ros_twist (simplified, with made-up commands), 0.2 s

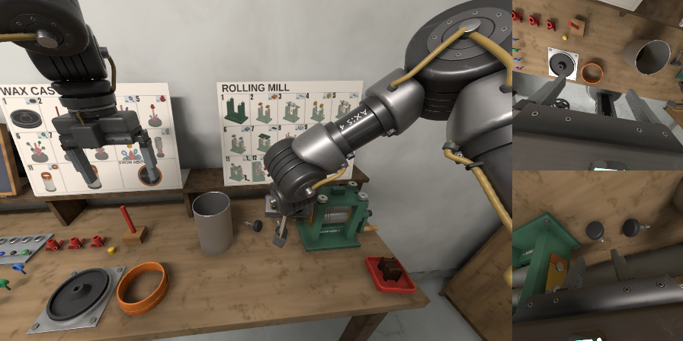R 542 -130 91, 54 -11 -84, 19 98 -1, 48. L 486 227 293, 0 0 -100, 0 -100 0, 110. Base. Camera 140 -8 498, 85 -8 -52, -10 -100 0

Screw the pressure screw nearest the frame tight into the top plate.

right_twist: {linear: {x: 0.003, y: 0.010, z: -0.090}, angular: {x: -0.04, y: -0.08, z: 0.41}}
right_gripper: {position: 0.048}
left_twist: {linear: {x: 0.000, y: 0.000, z: 0.000}, angular: {x: 0.00, y: 0.00, z: 0.00}}
left_gripper: {position: 0.110}
cmd_vel: {linear: {x: 0.000, y: 0.000}, angular: {z: 0.00}}
